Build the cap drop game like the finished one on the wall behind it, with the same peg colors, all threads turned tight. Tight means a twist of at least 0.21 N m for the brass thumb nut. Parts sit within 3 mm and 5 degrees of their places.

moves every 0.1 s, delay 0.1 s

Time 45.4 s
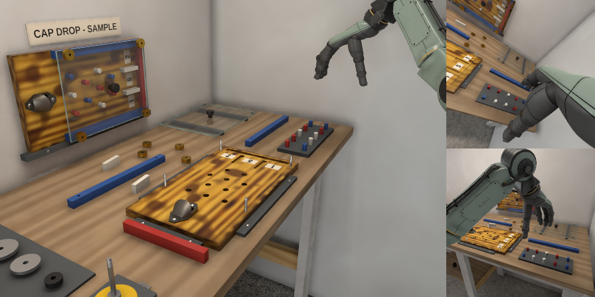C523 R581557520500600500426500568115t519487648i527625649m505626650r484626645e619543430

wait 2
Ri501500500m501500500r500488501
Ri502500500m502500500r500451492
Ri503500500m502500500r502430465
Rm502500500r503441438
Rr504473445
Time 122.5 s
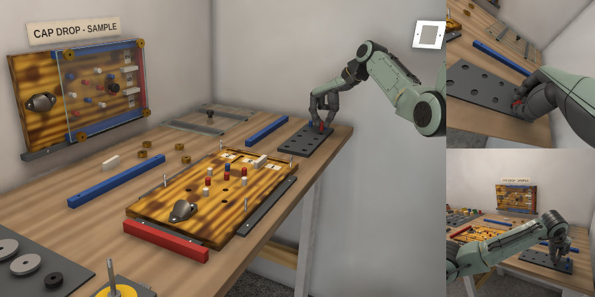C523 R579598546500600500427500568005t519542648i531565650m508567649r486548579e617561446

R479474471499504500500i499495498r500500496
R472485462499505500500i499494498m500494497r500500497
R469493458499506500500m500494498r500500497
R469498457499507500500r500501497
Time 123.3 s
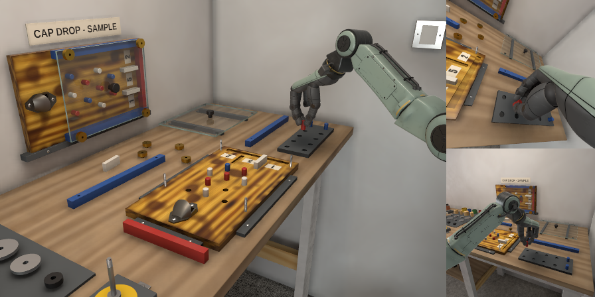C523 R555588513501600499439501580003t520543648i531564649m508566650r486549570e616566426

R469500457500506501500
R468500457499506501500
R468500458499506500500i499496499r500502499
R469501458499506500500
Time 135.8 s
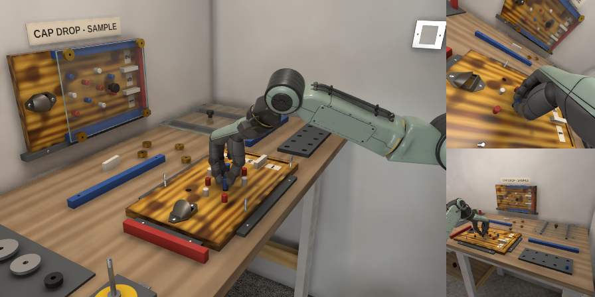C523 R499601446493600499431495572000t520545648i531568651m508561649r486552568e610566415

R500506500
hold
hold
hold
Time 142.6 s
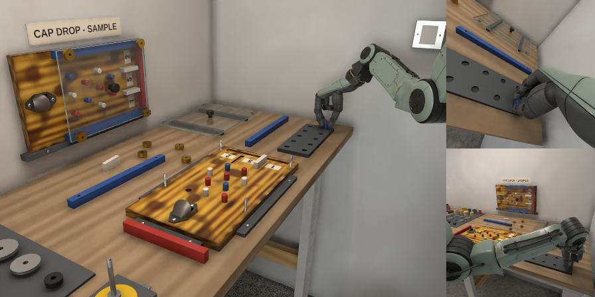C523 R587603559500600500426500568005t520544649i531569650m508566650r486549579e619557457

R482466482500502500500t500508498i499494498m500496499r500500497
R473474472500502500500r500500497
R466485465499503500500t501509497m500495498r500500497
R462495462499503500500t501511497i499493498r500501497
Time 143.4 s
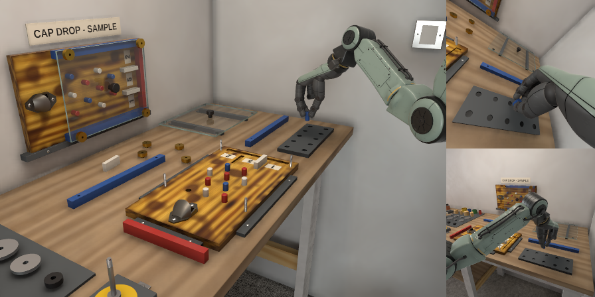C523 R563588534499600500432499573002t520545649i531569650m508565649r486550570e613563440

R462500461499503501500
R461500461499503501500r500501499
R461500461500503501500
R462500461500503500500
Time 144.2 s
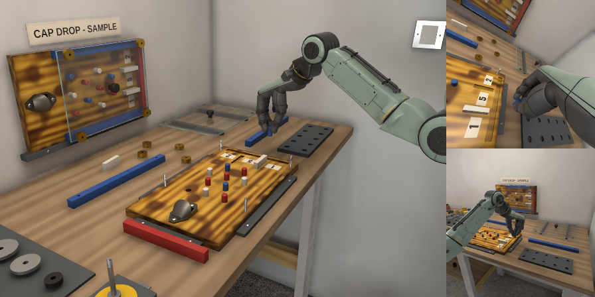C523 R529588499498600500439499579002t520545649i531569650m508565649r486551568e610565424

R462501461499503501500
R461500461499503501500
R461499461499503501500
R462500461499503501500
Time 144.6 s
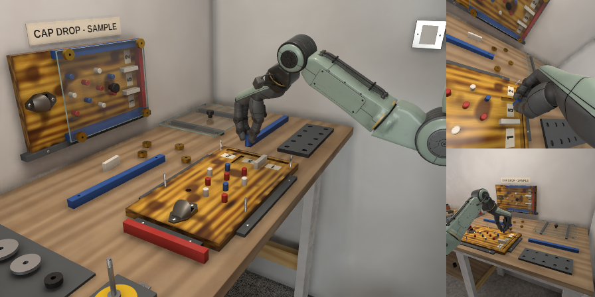C523 R512588482497600500443498582002t520545649i531569650m508565649r486551568e605565422

R462500462500503501500
R462500462500503501500
R462500461499503501500
R462501461499503500500
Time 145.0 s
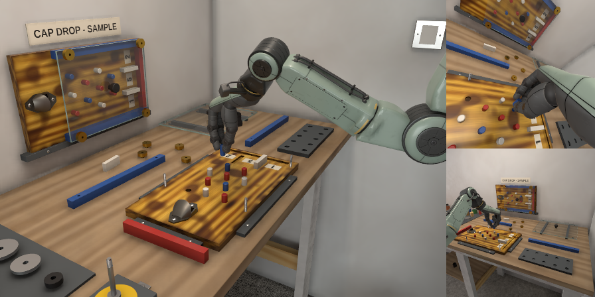C523 R495588465496600501447497585002t520545649i531569650m508565649r486551568e595563421

R463505463500502500500
R469514469500502501500
R478523477
R489525488
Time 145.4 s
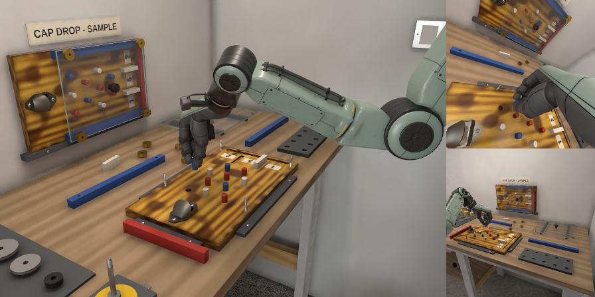C523 R480591449496600501451497587002t520545649i531569650m508565649r486551568e583559417

R497521497
R501513501t502510497i498492497m500497499
hold
hold
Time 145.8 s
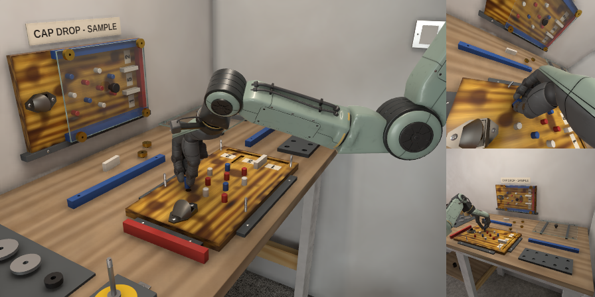C523 R477600446496600501451497587002t520545649i531569650m508565650r486551568e582559416

hold
R501502501499500501500t501507498i498494498m500499500
R501504501
R501506501
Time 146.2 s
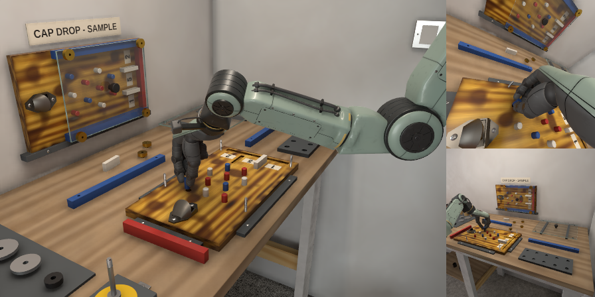C523 R477600446495600500451498587003t520545649i531569650m508565650r486551568e583559416

R501507500
R501506500
hold
hold
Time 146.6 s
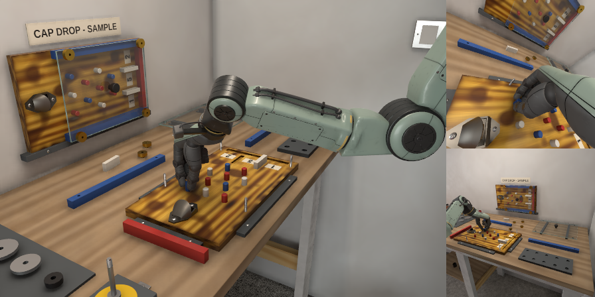C523 R477603446495600500451498587003t520545649i531569650m508565650r486551568e584559416

hold
R500501500t500504499i499497499
R500503500t499500500i500499500m500499500
Rt500499500i500501500m500501500
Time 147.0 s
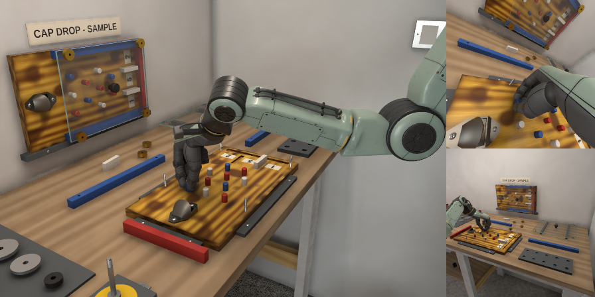C523 R477603446495600500451498587003t520545649i531569650m508565650r486551568e584559416

hold
R500501500499500500500t500500499i500501500m500502500
Rt500499500i500501500m500503500
Rt500495500i500505500m500507500r500500501
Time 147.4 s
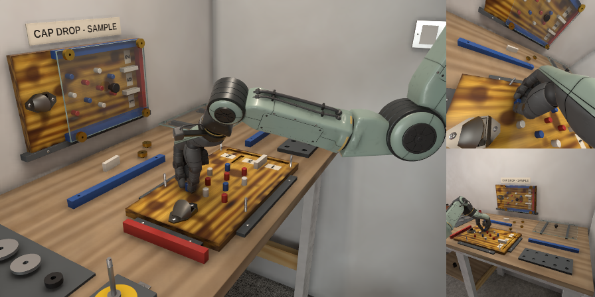C523 R477604446495600499451498587006t520543649i531571650m508566650r486551568e584559416

Rt500491500i500510500m500513500r500498506
R500496501t500499500i500501500m500504500r500497507
R500486501t500498500i500501500m500502500r500498508
R502476504t500497500i500502499m500502500r500499506
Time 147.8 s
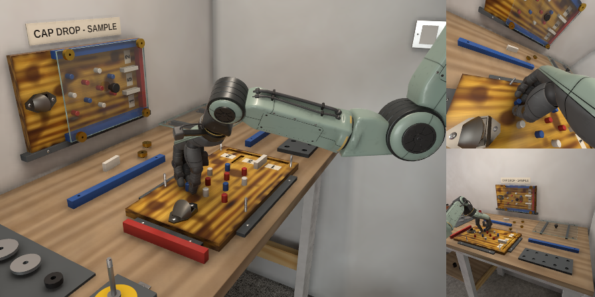C523 R477603446495600499451499587021t520537649i531578651m508576650r486549573e584559416

R508470515500498500500t500493500i500507500m500507500r500500504
R515472527500496499500i500505500
R521482539500495499500r500500501
R525492546500494499500r500500501
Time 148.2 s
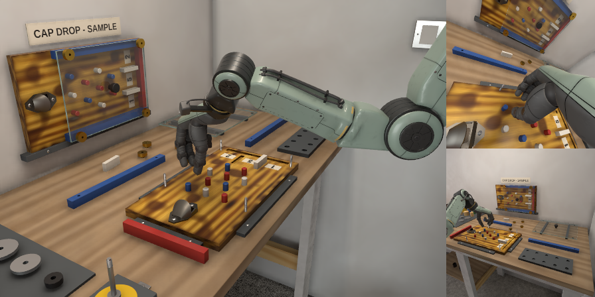C523 R480592452495600499449498586030t520532649i531581650m508580650r486548579e585559418

R526498548500494499500
R525500548501494500500
R525500547501494500500
R526500547501494499500
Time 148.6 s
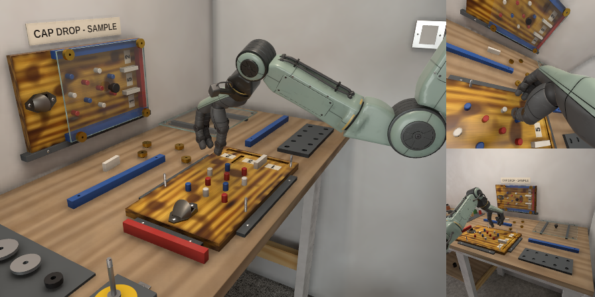C523 R491590473496600498441499581031t520531649i531581650m508581650r486548579e592561424

R526500548501494499500
R526500548501494499500
R526500548500494499500
R525500548500494500500
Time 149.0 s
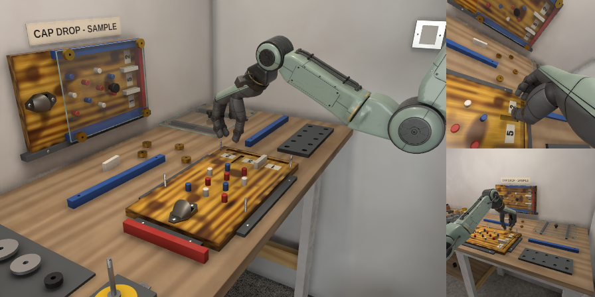C523 R503590494497600499433499574031t520531649i531581650m508581650r486548579e596562431

R525500548501494500500
R526500548501494499500
R526500548501494499500
R525499548501495499500
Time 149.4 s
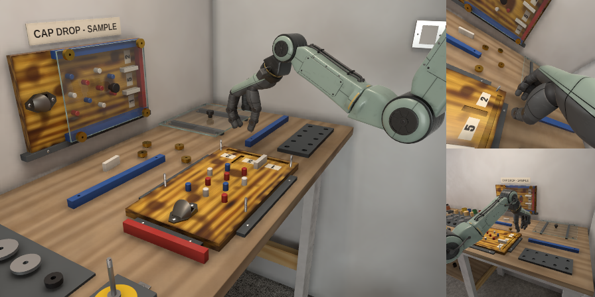C523 R514590515498600498426500567031t520531649i531581650m508581650r486548579e597560440

R526500547501495499500
R526500547501494500500
R526500548501494500500
R525501547501494499500
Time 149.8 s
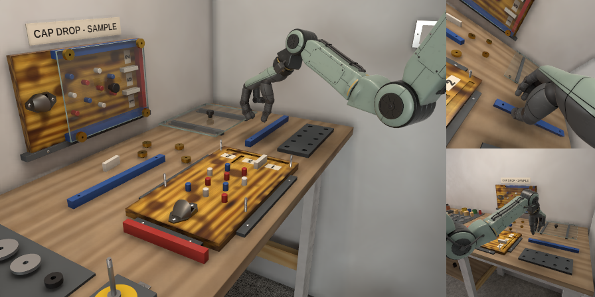C523 R525590536499600499420500560031t520531649i531581650m508581650r486548579e597556453

R523506543501494499500
R519512536501495500500
R513519523
R506520510
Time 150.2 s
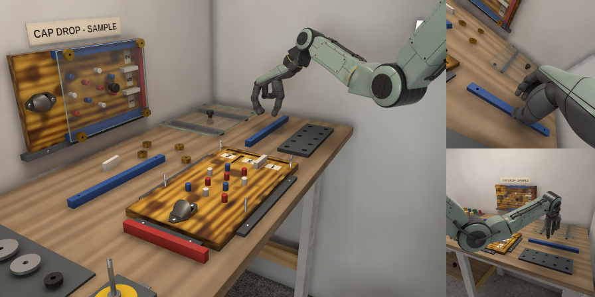C523 R535593555500600499415500553031t520531649i531581650m508581650r486548579e598549466

R502512502
hold
hold
R499500500
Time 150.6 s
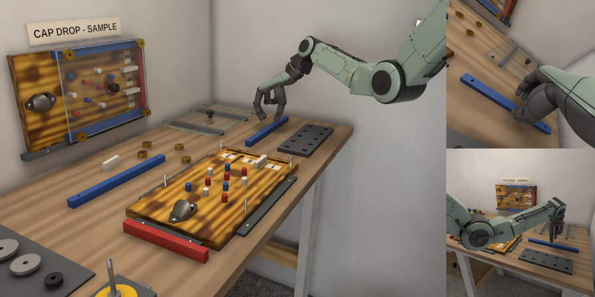C523 R537598558500600500415500553031t520531649i531581650m508581650r486548579e599548468

R499503500
R499510500
R499517500
R499519500
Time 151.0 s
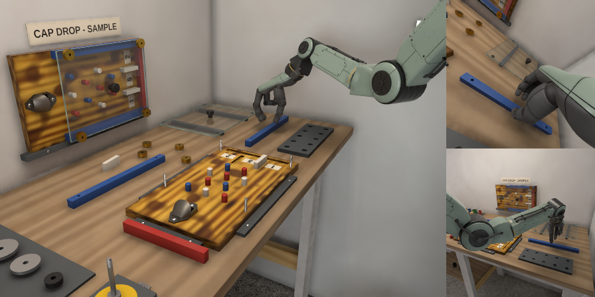C523 R537600558500600500415500553031t520531649i531581650m508581650r486548579e599548467

R500517500
R501513500
R501508500t500503500i500497500m500497500
R500503500t500506500i500494500m500495500
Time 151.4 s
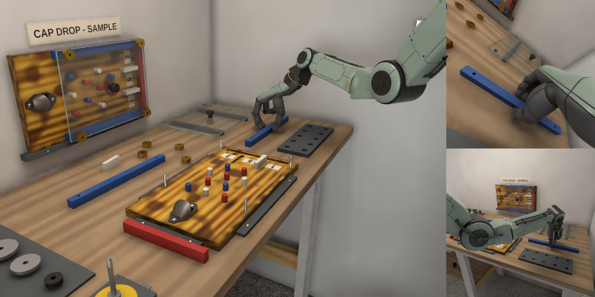C523 R536608558500600500415500553031t520531649i531581650m508581650r486548579e599548467

R500501500i500494500m500495500
Rt500505500i500494500m500495500
Rt500505500i500494500m500495500
Rt500505500i500494500m500495500
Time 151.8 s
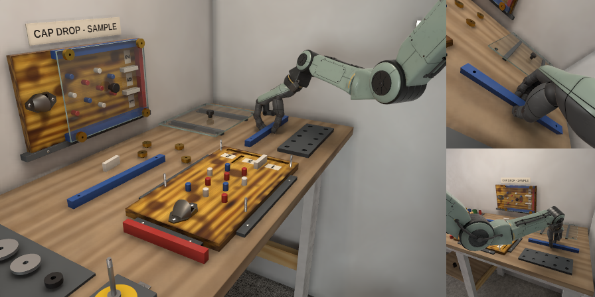C523 R536609558500600500415500553020t520537649i531575650m508576650r486548579e599548467

Rt500502499i499498499m500499499
Rt500508497i499496498m500497498r500500499
Rt501514495i498494497m499495497r500500496
Rt501517495i499492497m499493497
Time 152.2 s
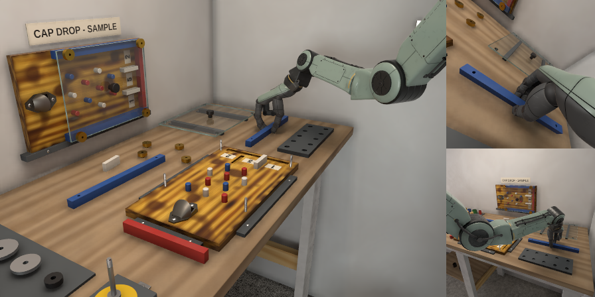C523 R537609558500600500415500553017t520537649i531573650m508574650r486548579e599548467

Rr500500496
R500496500i499491498r500500497
R500486500r500500497
R499475498t502515496r500501497
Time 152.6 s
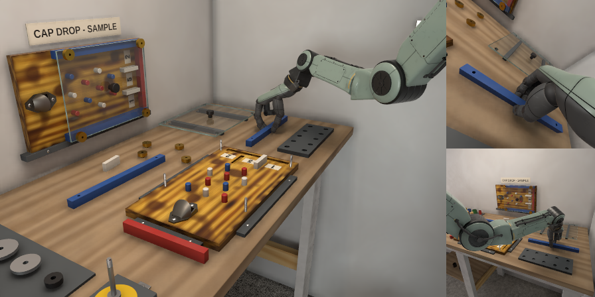C523 R537608558500600500415500553015t519539648i531572650m508573649r486549574e599548467

R499465492
R498463482r500501497
R496472466
R495484453r500501497
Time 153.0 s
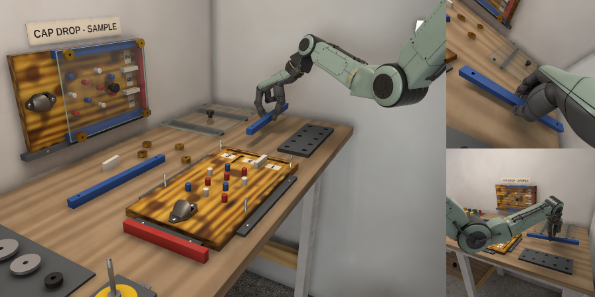C523 R536595554499600501415499553015t519539649i531572650m508573649r486550571e599550464

R494494446
R494499445
R494501446r500501499
R494501446
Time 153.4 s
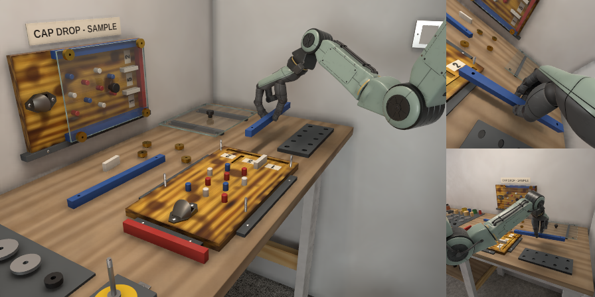C523 R534590533499600501415499553015t519539649i531572650m508573649r486551568e602558448

R494501445
R494501446
R494501446
R495501446
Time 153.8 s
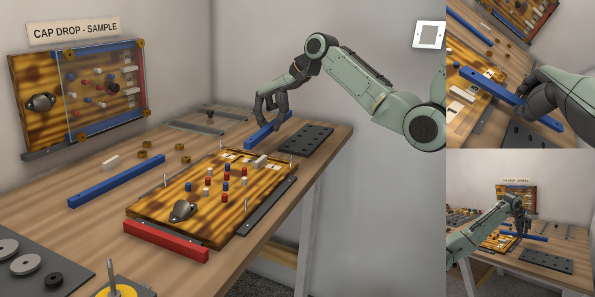C523 R531590509499600501415499553015t519539649i531572650m508573649r486551567e608564432

R495500447
R494500447
R494500447
R494500446499500500500
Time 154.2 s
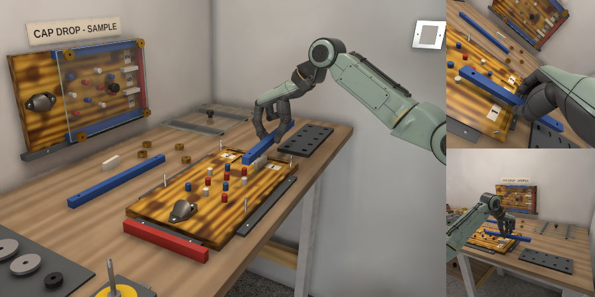C523 R529591486500600501415499553015t519539649i531572650m508573649r486551567e616566419

R494500447
R495500449
R495500453
R496502461499500500500
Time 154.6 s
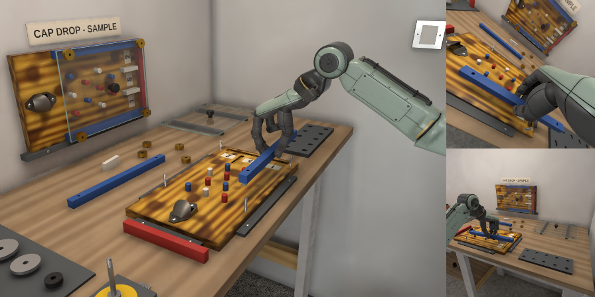C523 R527590462500600501415499553015t519539649i531572650m508573649r486551567e625566412

R498509477
R499512491
R499508498
R500502500499500500500
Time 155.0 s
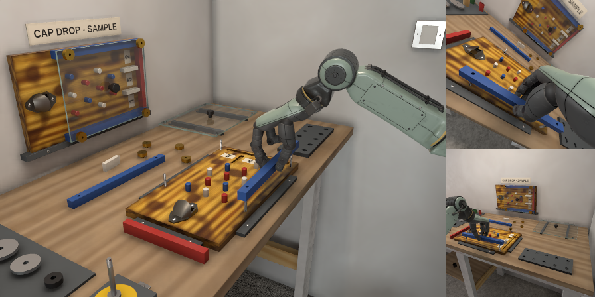C523 R526594451500600501416500554015t519539649i531572650m508573649r486551567e630566411

hold
hold
R500501500499501501500
R500502500498501503500
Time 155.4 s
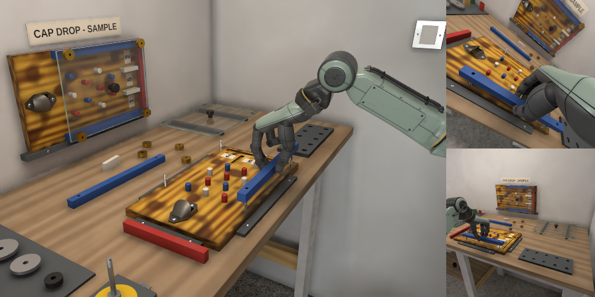C523 R526594451500600500416500554015t519539649i531572650m508573649r486551567e630566411

R500503500499501502500
R500502500
R500503500
R500504500
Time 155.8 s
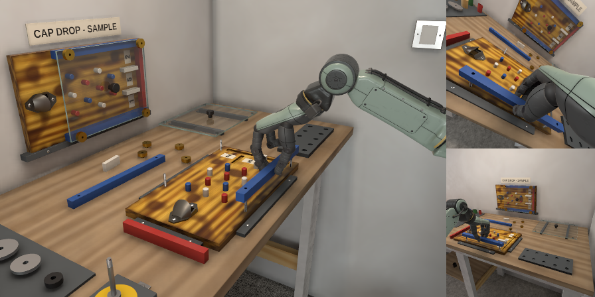C523 R526595451498600498416499555015t519539649i531572650m508573649r486551567e631566410

R500503500t503515496i498491497
R500502500
hold
hold
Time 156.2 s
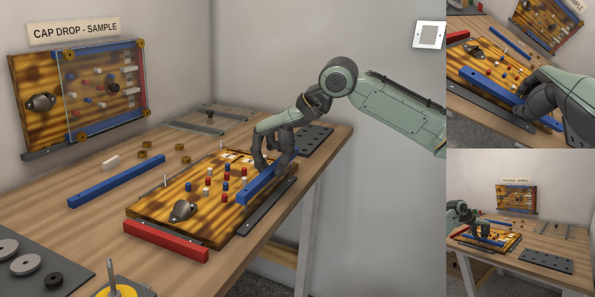C523 R526597451498600498416499555015t519539649i531572650m508573649r486551567e631566410

hold
R500501500
R500502500501500500500
hold
